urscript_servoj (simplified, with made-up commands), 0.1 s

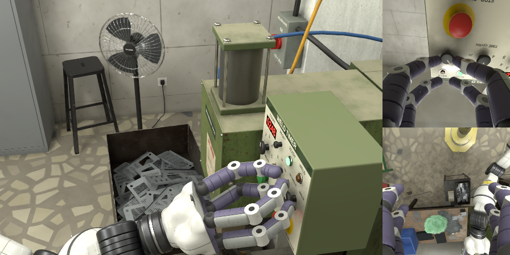R joints 161 12 -129 68 -23 108 119, 549 -159 1521, 0 0 -100, -20 98 0, 202, tips 29 -117 235, 29 116 235, -29 116 235, -29 -116 235. L joints 60 -9 -23 84 -42 -49 -48, 1055 119 1433, 94 14 30, -13 99 -6, 24, tips 29 26 234, 29 -24 234, -29 -21 232, -29 20 232. Torso joints 597. Camera 870 -520 2004, 1 84 -55, 100 -2 0
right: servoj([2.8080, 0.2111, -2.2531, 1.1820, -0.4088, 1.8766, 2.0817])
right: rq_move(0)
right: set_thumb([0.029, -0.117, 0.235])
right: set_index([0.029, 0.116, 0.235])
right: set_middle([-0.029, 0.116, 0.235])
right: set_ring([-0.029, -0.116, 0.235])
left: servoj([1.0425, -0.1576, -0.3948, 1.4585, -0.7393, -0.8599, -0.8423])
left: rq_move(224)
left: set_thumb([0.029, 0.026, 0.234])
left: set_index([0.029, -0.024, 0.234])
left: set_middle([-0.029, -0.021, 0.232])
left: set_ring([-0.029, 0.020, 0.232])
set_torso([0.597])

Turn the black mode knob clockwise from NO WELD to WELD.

right: servoj([2.8073, 0.2106, -2.2530, 1.1810, -0.4088, 1.8769, 2.0813])
left: servoj([1.0528, -0.1054, -0.4337, 1.4731, -0.6578, -0.8555, -0.9555])
left: rq_move(245)
left: set_thumb([0.029, 0.010, 0.228])
left: set_index([0.029, -0.004, 0.226])
left: set_middle([-0.029, -0.005, 0.226])
left: set_ring([-0.029, 0.004, 0.226])
